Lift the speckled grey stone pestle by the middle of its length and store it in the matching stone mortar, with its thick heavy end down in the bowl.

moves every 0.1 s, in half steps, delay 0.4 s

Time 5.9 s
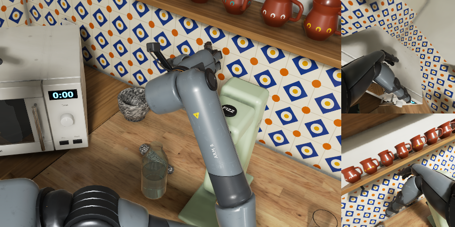C539 R518611442480540589593479530096t517487622i529606624m506607625r482607621e543658338 L389628458578540549560474425096t517513622i529394624m506393625r482393621e312650363

hold
R491498497495498497500t500506502i499494501m500494500r501494500
R476496491487496494500t500511502i499489501m500488500r501488500
R460494486480494492500t500512501i499488501m500488500r501488500
R446492482474492490500t500512500i499488500m500488500r501489500
R431494482468492493500t500510500i499488500m500488500r501488500
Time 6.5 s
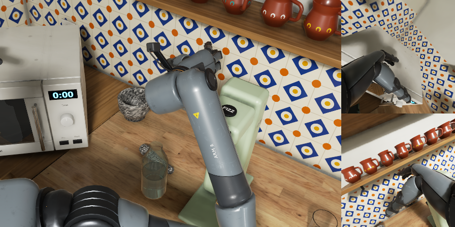C539 R518612442480541589593479531096t517487622i529606624m506607625r482607621e543658338 L389628458578540549560474425096t517513622i529394624m506393625r482393621e312650363

R416498481464494499500t500504500i500501500m500498500r501494500
R410506483465500507500t500509500i500496500m500497500r501494500
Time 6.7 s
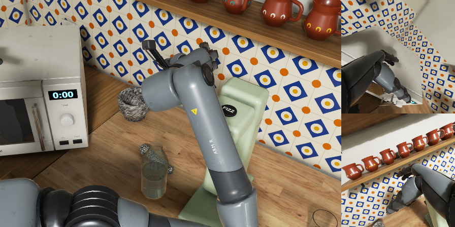C539 R516611441479544587592479533091t517493624i528599625m506601625r483600621e544656339 L389628458578540549560474425096t517513622i529394624m506393625r482393621e312650363

R408512483469504514500t500502500m500497500r500498500
R415520485477510520500t500503500i500497500m500495500r500497500
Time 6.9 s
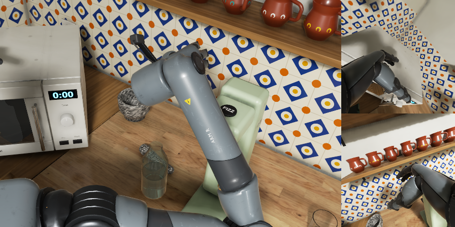C539 R509611438479556580590479539071t517502624i527590625m506591625r483591621e546650342 L389628458578540549560474425096t517513622i529394624m506393625r482393621e312650363

R426524486483514525500t500503500i500499500m500499500
R434526486487518525500t500514499i500494500m500497500
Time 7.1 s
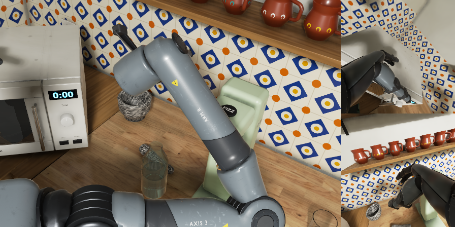C539 R499611435477566572589485542066t517506624i527589625m506588625r484586621e547639347 L389628458578540549560474425096t517513622i529394624m506393625r482393621e312650363

R441528487492520526500t500501500i500498500m500498500
R445532486493522525500t500505500i500496500m500496500
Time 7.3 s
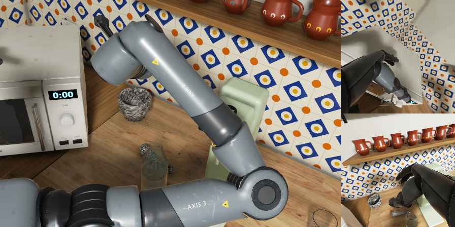C539 R489613434475571565591495541059t517509624i527584625m506586625r484584621e547626352 L389629458578540549560474425096t517513622i529394624m506393625r482393621e312650363

R444534484494524527500t500493500i500502500m500499500
R446536484495526529500m500501500
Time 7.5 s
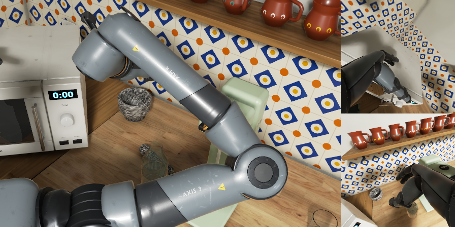C539 R482616432473573563594506534057t517511624i527584625m506585625r484583621e545615355 L389629458578540549560474425096t517513622i529394624m506393625r482393621e312650363

R448538483495526529500t500495500
R450542483495528531500m500501500
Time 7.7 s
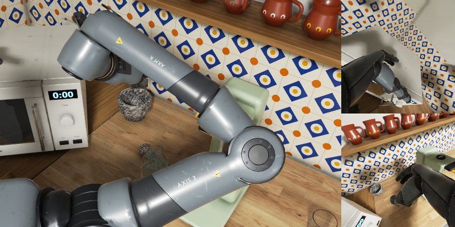C539 R475619430471572563595515526050t517516624i527581625m506583625r484583621e542606356 L389628458578540549560474425096t517513622i529394624m506393625r482393621e312650363

R452546482494528533500
R451550480493530536500e470472518
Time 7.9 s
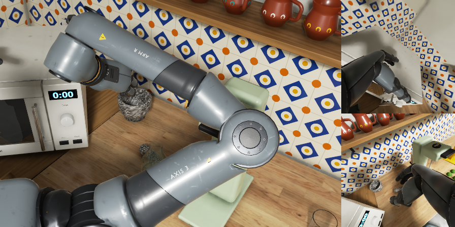C539 R471622429471571564596522519049t517515624i527581625m506582625r484583621e538598356 L389628458578540549560474425096t517513622i529394624m506393625r482393621e312650363

R451554480492532540500
R453560479491532545500
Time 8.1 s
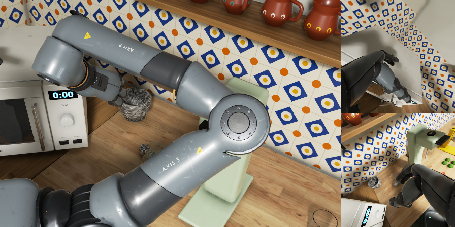C539 R465626427470569566594532508055t517511624i527583625m506583625r484583621e533591357 L389628458578540549560474425096t517513622i529394624m506393625r482393621e312650363

R455568477489532552500
R463574478487530559500
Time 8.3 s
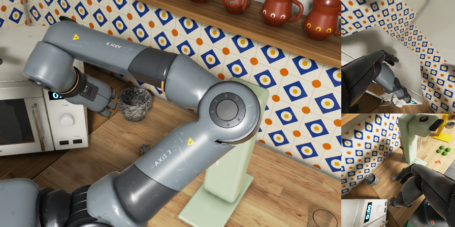C539 R459632425470566569588546494056t517510624i527583625m506583625r484583621e529586358 L389628458578540549560474425096t517513622i529394624m506393625r482393621e312650363

R475574481487526563500
R487570485488520567500
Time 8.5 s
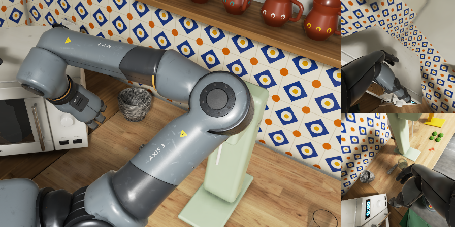C539 R454638422469564571579558482056t517510624i527583625m506583625r484583621e526584360 L389628458578540549560474425096t517513622i529394624m506393625r482393621e312650363

R495562491491516568500
R500556494491514568500
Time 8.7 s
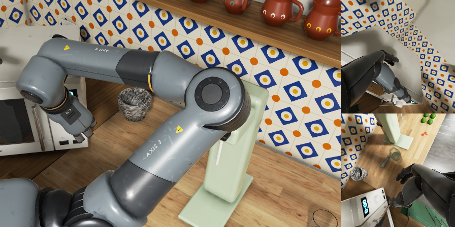C539 R449646420467560572564571470056t517510624i527583625m506583625r484583621e525583362 L389629458578540549560474425096t517513622i529394624m506393625r482393621e312650363

R504548494491516568500
R508540498492520568500e553634418
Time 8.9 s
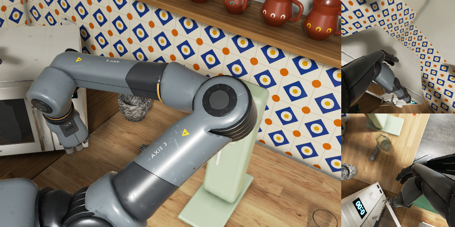C539 R447652418462557573548580463056t517510624i527583625m506583625r484583621e528588362 L389628458578540549560474425096t517513622i529394624m506393625r482393621e312650363

R508534499494524565500
R512534505493526561500
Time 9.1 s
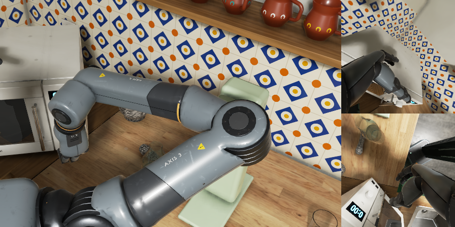C539 R446660417452547574518588456056t517510624i527583625m506583625r484583621e536598360 L389629458578540549560474425096t517513622i529394624m506393625r482393621e312650363

R513534508490530560500
R515536514487534559500
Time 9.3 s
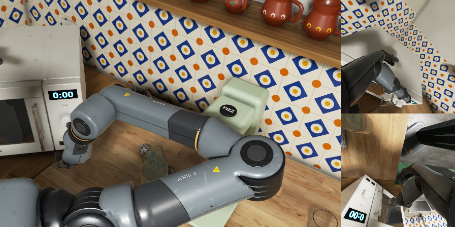C539 R446665417447538576493587452056t517510624i527583625m506583625r484583621e544612354 L389629458578540549560474425096t517513622i529394624m506393625r482393621e312650363

R517538520486536555500
R519540525486538553500
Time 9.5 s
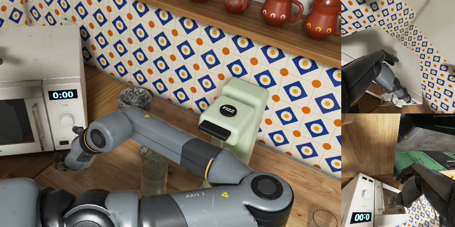C539 R447667417446529579474583451056t517510624i527583625m506583625r484583621e548625344 L389628458578540549560474425096t517513622i529394624m506393625r482393621e312650363

R519536527488540552500
R519532532487542550500
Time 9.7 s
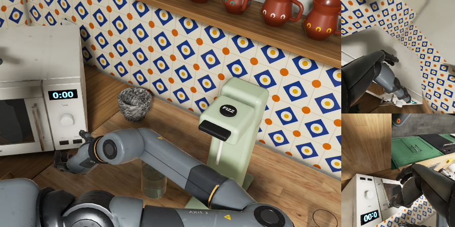C539 R449671419452519585445569453056t517510624i527583625m506583625r484583621e549635335 L389628458578540549560474425096t517513622i529394624m506393625r482393621e312650363

R520530536484542549500
R519528540483542550500
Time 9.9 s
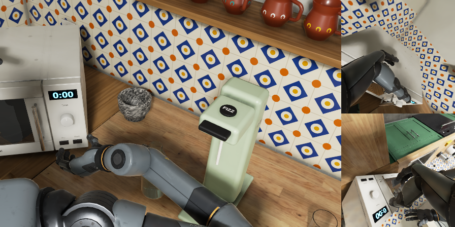C539 R451676421461515591426554459056t517510624i527583625m506583625r484583621e547644328 L389628458578540549560474425096t517513622i529394624m506393625r482393621e312650363

R522526543483544552500
R522520543486544549500
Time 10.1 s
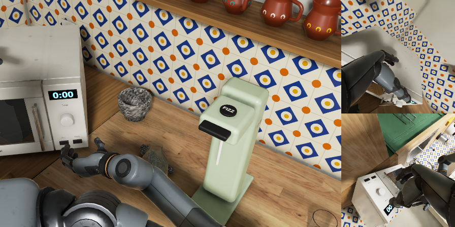C539 R453679425473514595412536469056t517510624i527583625m506583625r484583621e543654322 L389628458578540549560474425096t517513622i529394624m506393625r482393621e312650363

R523518545486544549500
R525516544488546548500
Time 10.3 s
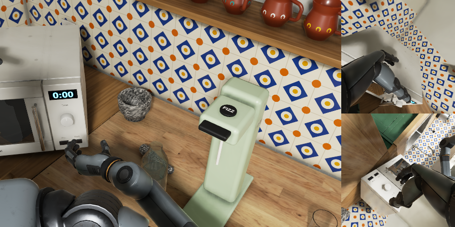C539 R456683429485516598403517483056t517510624i527583625m506583625r484583621e539662319 L389628458578540549560474425096t517513622i529394624m506393625r482393621e312650363

R527514546488548548500
R527510546490550547500
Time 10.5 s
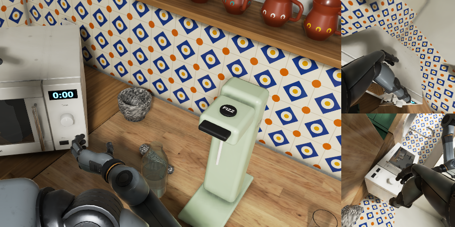C539 R459686434498521598400497499056t517510624i527583625m506583625r484583621e534670317 L389628458578540549560474425096t517513622i529394624m506393625r482393621e312650363

R532508546491550545500
R533508544491552543500
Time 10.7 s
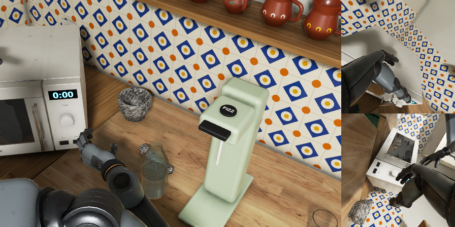C539 R462688439510527596403480516056t517510624i527583625m506583625r484583621e530675317 L389628458578540549560474425096t517513622i529394624m506393625r482393621e312650363

R537508543490554541500
R541508541487556538500e435550546
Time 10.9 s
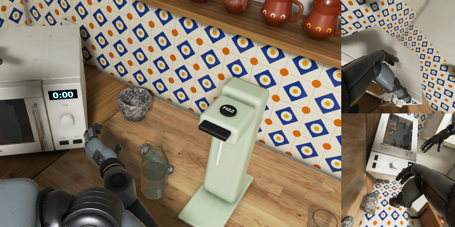C539 R465690444522534591413465534056t517510624i527583625m506583625r484583621e527680320 L389628458578540549560474425096t517513622i529394624m506393625r482393621e312650363

R544506538485556537500e432544556
R547508535484558535500e422540559
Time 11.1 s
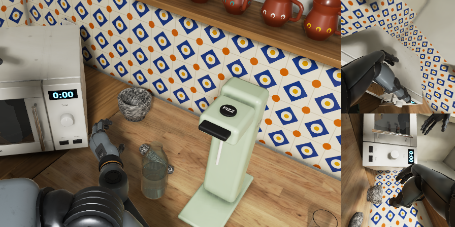C539 R469691448533542585428453551056t517510624i527583625m506583625r484583621e522685322 L389628458578540549560474425096t517513622i529394624m506393625r482393621e312650363

R548508533483558533500
R549510528481558533500
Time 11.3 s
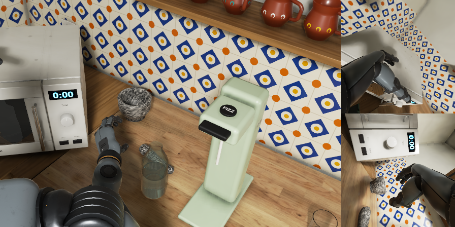C539 R472692452540549578442447562056t517510624i527583625m506583625r484583621e514691325 L389628458578540549560474425096t517513622i529394624m506393625r482393621e312650363

R552514523479558532500e430514577
R552518517479556532500e461500582
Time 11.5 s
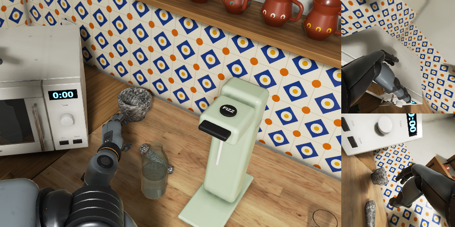C539 R477694455547559565465445576056t517510624i527583625m506583625r484583621e507696331 L389628458578540549560474425096t517513622i529394624m506393625r482393621e312650363

R555522514479558532500e472490583
R553524508478552530500e486484574
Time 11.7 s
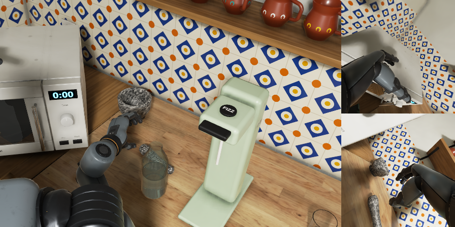C539 R483696459552572547495448586056t517510624i527583625m506583625r484583621e498700337 L389628458578540549560474425096t517513622i529394624m506393625r482393621e312650363

R544526500480546530500e488486561
R537526497483538526500e491488545
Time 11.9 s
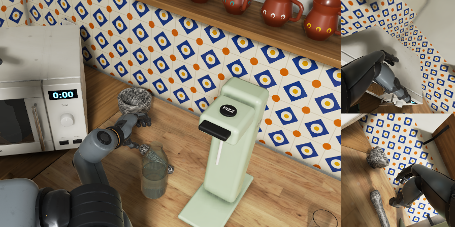C539 R488699461550581529519457588056t517510624i527583625m506583625r484583621e490702345 L389629458578540549560474425096t517513622i529394624m506393625r482393621e312650363

R528528495487530523500e502488531
R522526495489522518500e507490521
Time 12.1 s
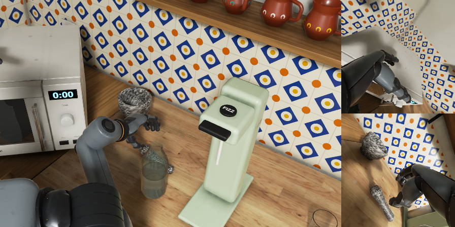C539 R492701461546587517536464586056t517510624i527583625m506583625r484583621e487701354 L389628458578540549560474425096t517513622i529394624m506393625r482393621e312650363

R515522493492516513500
R509512495496510508500
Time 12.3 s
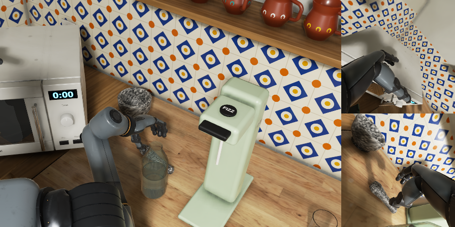C539 R497705461536593499558479579056t517510624i527583625m506583625r484583621e486699360 L389629458578540549560474425096t517513622i529394624m506393625r482393621e312650363

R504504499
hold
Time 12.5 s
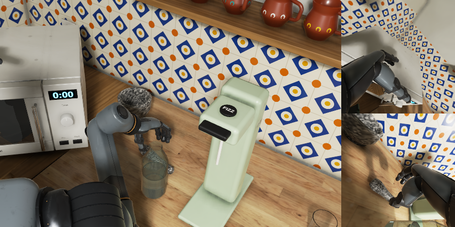C539 R499708460527596491567488573056t517510624i527583625m506583625r484583621e486698364 L389628458578540549560474425096t517513622i529394624m506393625r482393621e312650363

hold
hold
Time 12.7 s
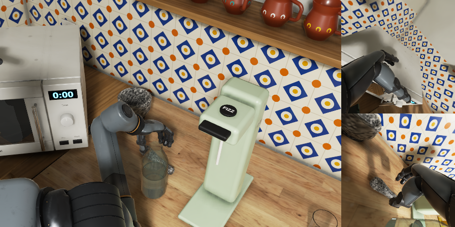C539 R501711459523597487571493570056t517510624i527583625m506583625r484583621e486697365 L389628458578540549560474425096t517513622i529394624m506393625r482393621e312650363

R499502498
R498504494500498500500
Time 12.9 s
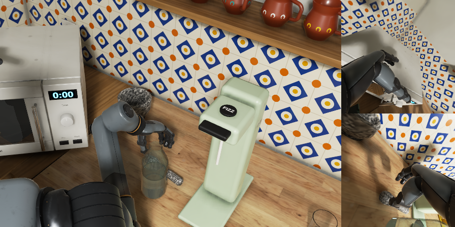C539 R501711459522597487572493570056t517510624i527583625m506583625r484583621e485697365 L389629458578540549560474425096t517513622i529394624m506393625r482393621e312650363

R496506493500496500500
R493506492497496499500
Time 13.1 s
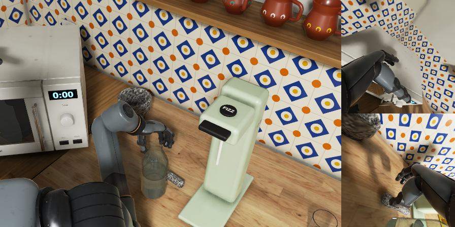C539 R501711459522597487571493570056t517510624i527583625m506583625r484583621e485697365 L389628458578540549560474425096t517513622i529394624m506393625r482393621e312650363

R493508492497496499500
R496508493
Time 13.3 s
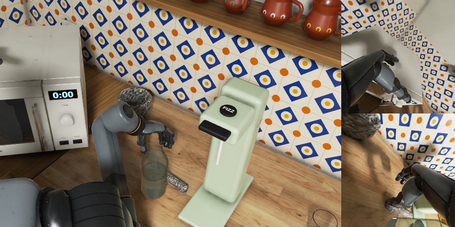C539 R501711459522597487571493570056t517510624i527583625m506583625r484583621e485697365 L389628458578540549560474425096t517513622i529394624m506393625r482393621e312650363

R496508495499496498500
R496508495497496497500
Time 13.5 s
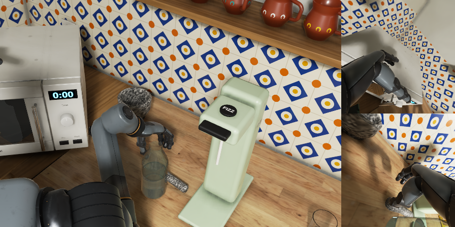C539 R500712458523597488570493571056t517510624i527583625m506583625r484583621e485698364 L389628458578540549560474425096t517513622i529394624m506393625r482393621e312650363

R498508492497496497500
R498508494499496498500
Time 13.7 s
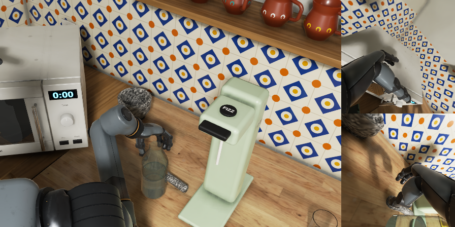C539 R499713457523596487569493572056t517510624i527583625m506583625r484583621e485698363 L389628458578540549560474425096t517513622i529394624m506393625r482393621e312650363

R496510495499496498500
R497510497497496499500
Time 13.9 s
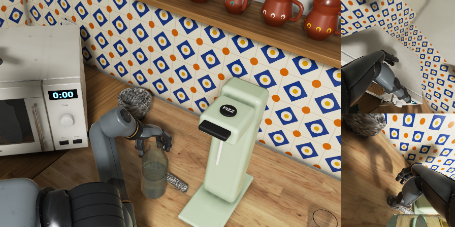C539 R499713457524596487568493573056t517510624i527583625m506583625r484583621e485698362 L389628458578540549560474425096t517513622i529394624m506393625r482393621e312650363

R497510497
R497510497500498500500
